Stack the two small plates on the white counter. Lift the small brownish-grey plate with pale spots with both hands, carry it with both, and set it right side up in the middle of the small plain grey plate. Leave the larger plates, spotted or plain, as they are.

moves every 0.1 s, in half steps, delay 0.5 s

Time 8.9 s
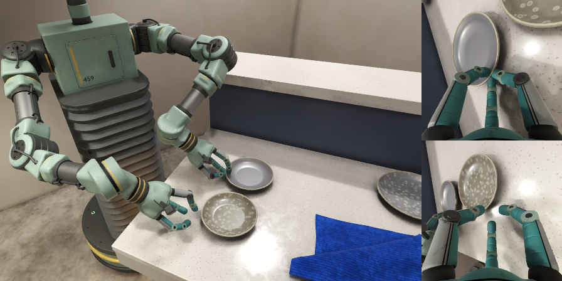C535 R480649374565574518429568480030t500477646i520511647m480511647e380611398 L505658424569572494457534417000t500507645i510495646m496498645e504574470

hold
Lt500481487i472516478m524513479
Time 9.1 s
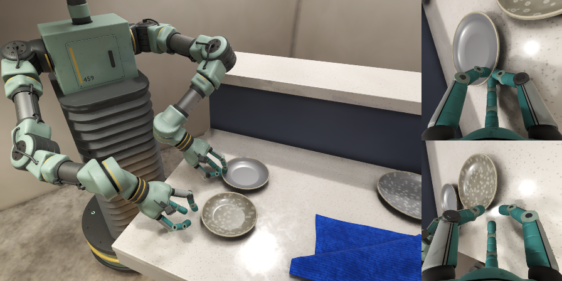C535 R480649374565574518429568480030t500477646i520511647m480511647e380612398 L504658425569572494457534417000t500507645i510495646m496498645e504574469

Lt500494495i486508490m509505491
Lt500510500i503498498m491495500
Lt500515502i510494501m485491502
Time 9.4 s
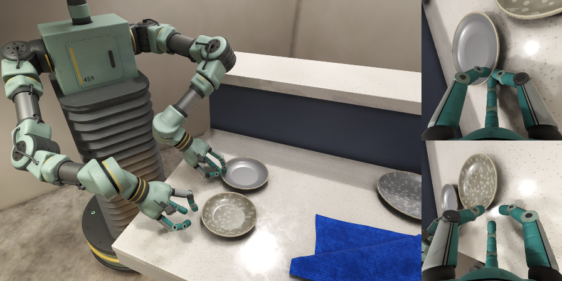C535 R480649374565574518429568480030t500477646i520511647m480511647e380612398 L503658425569572494456534417000t500507645i510495646m496498645e504574469

Lt500515502i512493501m483489503
Li510494502m487491503
Lt500503501i504497501m495497501
Lt500501500
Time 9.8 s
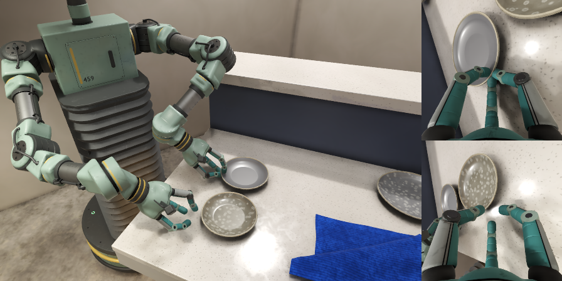C535 R480649374565574518429568480030t500477646i520511647m480511647e380612398 L503658425569572494456534417002t500510645i510495645m494498644e504574469

L492488501500502500500i499500500m501501500
L482474502500504500500
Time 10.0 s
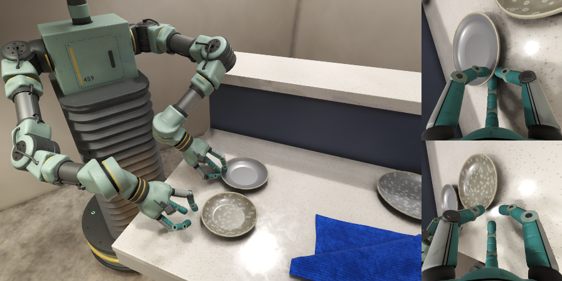C535 R480649374565574518429568480030t500477646i520511647m480511647e380612398 L503658425569573494456534417022t500520646i516491646m484491646e504574469

L470460499502512502500
L466454499504524504500m501500500
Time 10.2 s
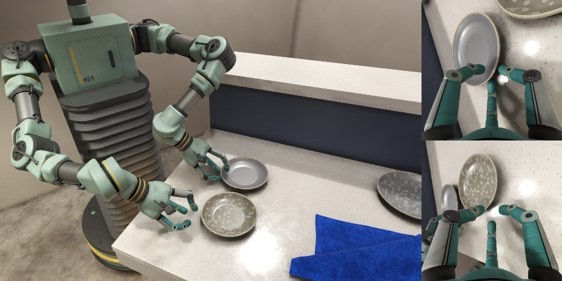C535 R480649374565574518429568480030t500477646i520511647m480511647e380612398 L503658425569573494457534417032t500523647i521488647m479488647e504574469

R498496504 L464452495505536506500t500499500
L467454489505544508500
L470456479505546510500
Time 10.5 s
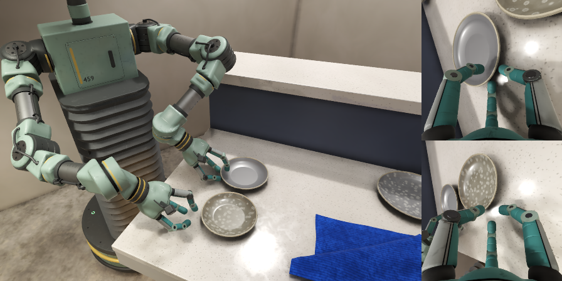C535 R480649374565574518429568480030t500477646i520511647m480511647e380612398 L503657425569573494456534417031t500523646i521488647m479488647e504573469

L472460470505548510500
L477466462505548510500
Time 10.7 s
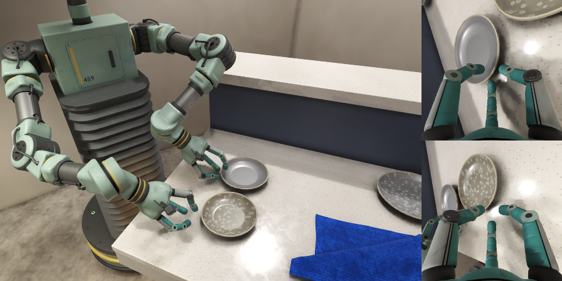C535 R480649374565574518429568480030t500477646i520511647m480511647e380612398 L501654425568573492453534418031t500524646i520488647m480488647e503570469

L484474454505548508500
L488482449505548510500
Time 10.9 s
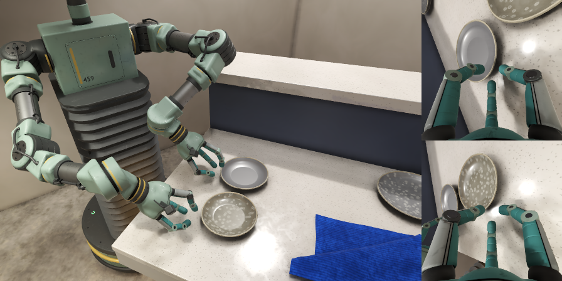C535 R480649374565574518429568480030t500477646i520511647m480511647e380612398 L498650424565574486444535425031t500523646i520488647m480488647e504566470

L495490445505548510500
L499498446505548510500
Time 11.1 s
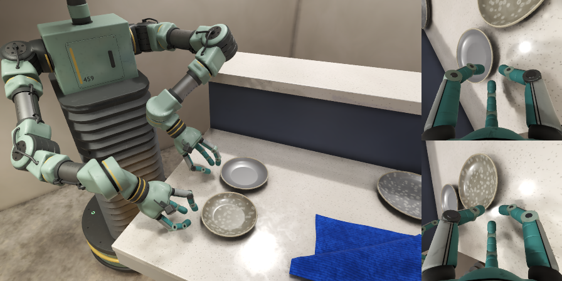C535 R480649374565574518429568480030t500477646i520511647m480511647e380612398 L495647422561577479434534433030t500523646i520488647m480488647e506563472

L502506452505544508500
L503514460503540508500
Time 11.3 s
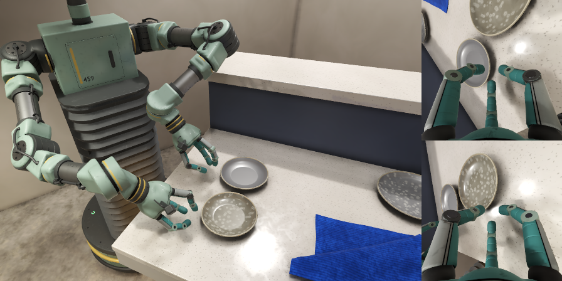C535 R480649374565574518429568480030t500477646i520511647m480511647e380612398 L493645419555579472424533444030t500523646i520488647m480488647e507562474

L506518470503534506500
L506516480501524506500
